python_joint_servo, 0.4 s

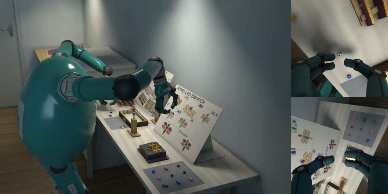R joints 83 95 -60 125 -90 83 34, 420 -336 269, 33 -7 -94, -90 -32 -29, 22, tips 0 -20 130, 12 19 131, -12 19 130. L joints 59 93 -75 118 -96 63 8, 343 393 40, 0 0 -100, 83 -56 0, 19, tips 0 18 129, 12 -17 130, -12 -17 131. Torso joints 483. Base. Camera -249 -1582 846, 38 86 -34, 92 -39 2
right.servo_j([1.454, 1.656, -1.055, 2.177, -1.570, 1.446, 0.592])
right.gripper.move(0.022)
right.move_thumb(0.000, -0.020, 0.130)
right.move_index(0.012, 0.019, 0.131)
right.move_middle(-0.012, 0.019, 0.130)
left.servo_j([1.031, 1.614, -1.316, 2.061, -1.683, 1.093, 0.133])
left.gripper.move(0.019)
left.move_thumb(0.000, 0.018, 0.129)
left.move_index(0.012, -0.017, 0.130)
left.move_middle(-0.012, -0.017, 0.131)
torso.move(0.483)
base.move(0.000, 0.000, 0.000)

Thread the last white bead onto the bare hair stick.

right.servo_j([1.454, 1.655, -1.055, 2.175, -1.571, 1.446, 0.592])
right.move_index(0.012, 0.019, 0.130)
left.servo_j([1.013, 1.590, -1.323, 2.049, -1.707, 1.079, 0.145])
left.gripper.move(0.018)
